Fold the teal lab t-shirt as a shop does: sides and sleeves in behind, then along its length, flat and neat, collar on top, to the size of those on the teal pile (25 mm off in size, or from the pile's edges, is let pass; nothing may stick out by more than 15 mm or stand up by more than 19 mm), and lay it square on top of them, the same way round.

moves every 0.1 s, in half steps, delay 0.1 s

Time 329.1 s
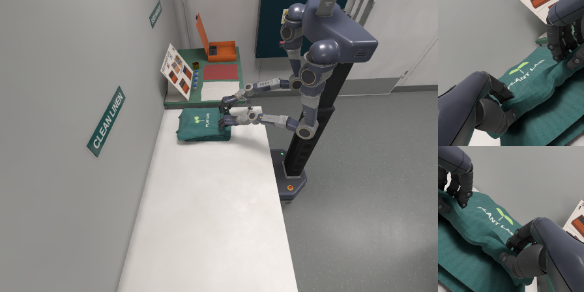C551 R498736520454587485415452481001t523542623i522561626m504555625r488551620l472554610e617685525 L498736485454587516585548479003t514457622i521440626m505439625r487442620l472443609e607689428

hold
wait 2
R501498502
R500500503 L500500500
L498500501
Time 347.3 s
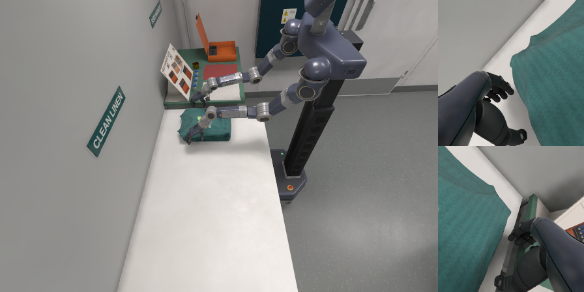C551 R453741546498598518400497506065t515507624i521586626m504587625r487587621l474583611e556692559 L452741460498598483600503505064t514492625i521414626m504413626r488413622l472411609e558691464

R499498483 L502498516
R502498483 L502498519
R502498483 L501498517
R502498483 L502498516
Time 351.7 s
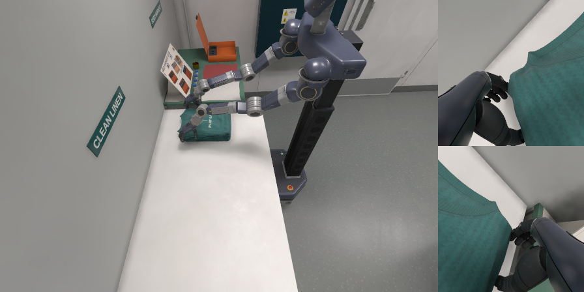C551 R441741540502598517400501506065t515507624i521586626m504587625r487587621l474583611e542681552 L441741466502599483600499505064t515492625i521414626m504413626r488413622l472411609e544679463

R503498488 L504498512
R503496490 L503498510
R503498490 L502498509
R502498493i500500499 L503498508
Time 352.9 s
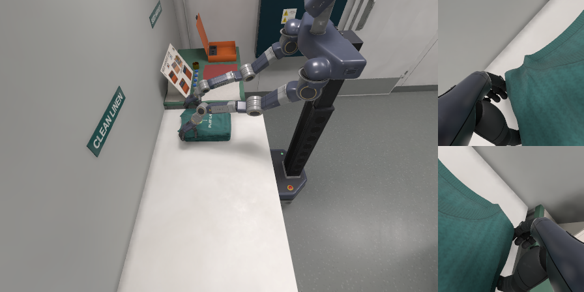C551 R441741539502598517400501506065t515507624i521587625m504587625r487587621l474583611e542681551 L441741468502599483600499505064t515492625i521414626m504413626r488413622l472411609e544679463

R505498519 L502498476
R503498520 L503498475
R502498519 L505498476i501500500
R503498518 L503498478
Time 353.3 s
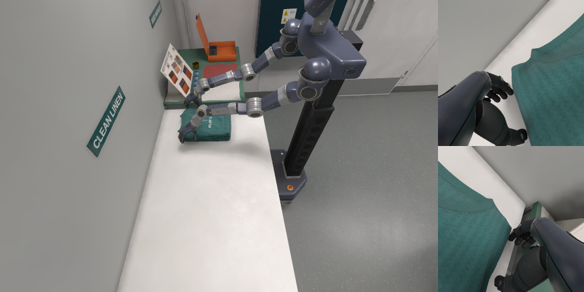C551 R441741543502598517400501506065t515507624i521587626m504587625r487587621l474583611e543681552 L441742463502599483600499505064t515492625i520414626m504413626r488413622l472411609e544680462

R504498515 L503496480
R503498508 L503498488
hold
hold
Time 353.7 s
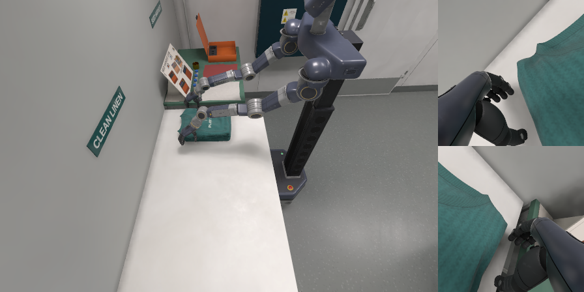C551 R441741546502598517400501506065t515507624i521587626m504587625r487587621l474583611e543681554 L441742460502599483600499505064t515492625i521414626m504413626r488413622l472411609e545681461

hold
R506484501497498500500r500501500l499505499 L505484496502502499500t500501500l500499500e499494508
R510470503497496500500t500499500i500501500m500501500l499507498 L508470494504504499500t500502500i500499500m500499500r500499500
R512462503494496499500l499505499 L510460493507504500500
R514458505493496500500i500502500m500502500r500501500l499505499e506500521 L513458490507504500500t500502500i500498500r500498500l500499500
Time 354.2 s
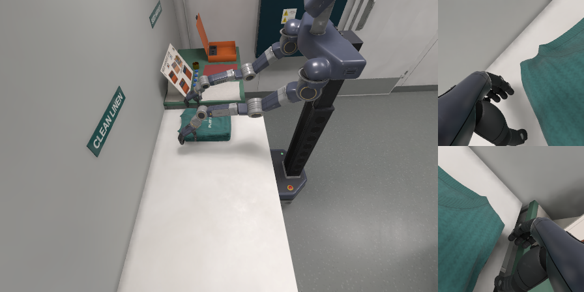C551 R442738546502599516400501504065t515507624i521587626m504587625r487588621l473587610e545683556 L442737459502599485600499503065t515493625i521413626m504413626r488412622l472410609e546682463

R517454502492496499500t500499500r500501500e507502522 L516456491507504500500m500499500r500499500
R521454501492496499500t500498500r500502500l500503499e509504518 L518454494509504498500m500498500r500499500
R526454501489494498500m500501500e512508516 L525452496512506499500t500501500r500499500
R531452501489494498500i500501500m500501500 L530452497512506499500t500502500i500499500l500498499
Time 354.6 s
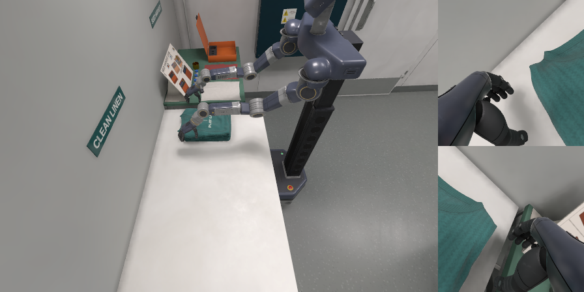C551 R445729547502599510400501502068t515506624i521588626m504588625r487589621l473589609e547684560 L445729458502600490600498500068t515494625i521412626m504412626r488411622l472410609e548683464

R538450501489494498500r500501500 L539454498512506499500r500499500
R544450499489494498500t500499500i500502500m500502500r500501500l500501499 L543450500512506499500i500498500m500499500r500499500
R550452500489494498500m500501500 L551452501510506497500r500499500
R554456499489494498500t500498500m500502500r500502500l500502499 L555456503512506499500t500501500m500498500r500498500l500496499
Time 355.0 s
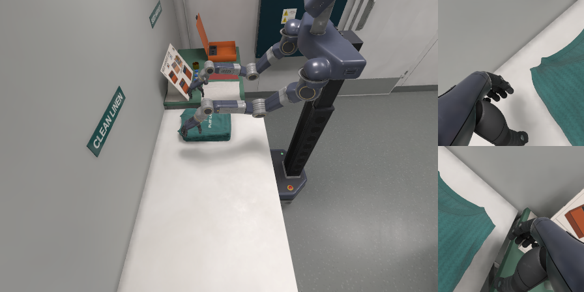C551 R453718547502600502400502497070t515504624i521589626m504589625r487590621l473591609e552687563 L452719458502600499600498495070t515496625i521411626m504411626r488410622l473411609e552686466

R557460499489494498500m500501500 L557460502512506499500m500499500
R557462499489494498500t500498500i500501499 L557464502513506498500t500502500i500499500m500498500l500496499
R556466498488494497500m500501500l499504499 L556468500512506496500m500499500r500499500
R556472498488492497500i500502500r500501500l499505498 L556472500510506497500t500502500i500498500m500499500r500499500l500499499
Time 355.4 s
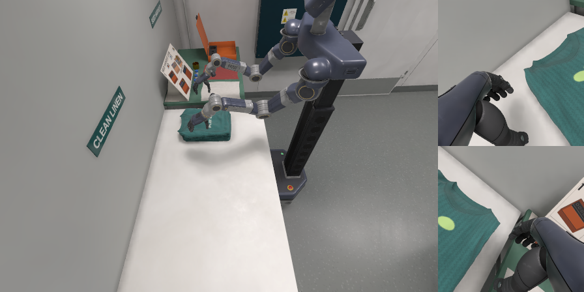C551 R465709546502600493400501492073t515503624i521591626m504591625r487592621l473589609e559692565 L464709459502600508599498490073t515497625i521410626m504409625r488408622l473407608e557689467

R553476497489494498500t500499500m500501500 L554476502512506499500m500499500
R553478497489494498500t500499500m500502500r500502500 L554478502512506499500i500498500r500498500l499497499e516508505
R552480496490494497500 L554480502510506497500t500501500m500499500
R550482497492496499500t500498500i500501500 L552484503510504497500t500501500m500499500
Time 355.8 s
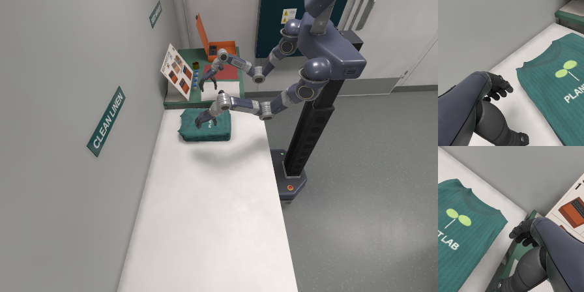C551 R477704545503599484401501487076t515502624i521593626m504592625r487593621l472594607e565696566 L476704460503599516599499485076t515499625i521408626m504408626r488407622l473409609e562692467

R548486496493496498500 L547486502506502498500m500499500l500498499
R545488493m500501500r500501500 L544488502503502498500t500501500i499499500m500498500r500499500l500499499
R539490495i500501500 L540490503t500501500
R533492497 L531494501
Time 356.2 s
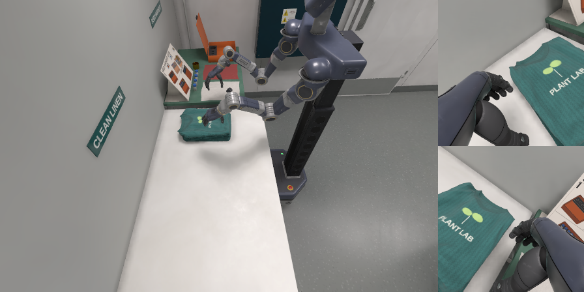C551 R487701545505598480401502484079t515500624i521593626m504593625r487594621l472594607e570698564 L487701461505598520599499483078t515500625i521407626m504407626r488406622l473407608e567695467

R519496498 L518496501
hold
L502500499
hold
